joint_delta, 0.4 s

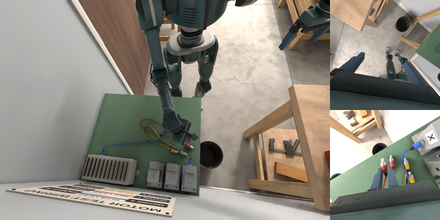R joints 31 2 0 78 19 -97 -50, 560 -184 64, 21 29 -93, 81 -59 0, 15. L joints -24 126 38 115 123 -84 43, 375 284 370, 0 0 -100, 0 -100 0, 110. Torso joints 508. Base. Camera 718 -259 838, -41 0 -91, 22 97 -10

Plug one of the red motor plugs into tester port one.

R464543601594472458605485 L500500500501499501500500 B500500500
